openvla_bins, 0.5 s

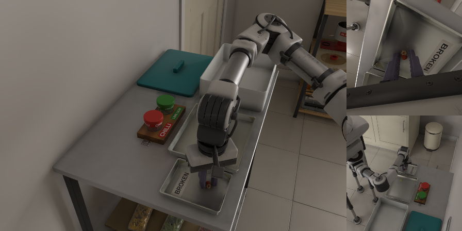R 89 167 754, 1 78 62, -97 16 -19, 20. Base. Camera 616, -1 -79 -62

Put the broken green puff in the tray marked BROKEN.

132 94 123 128 162 155 47 128 128 128
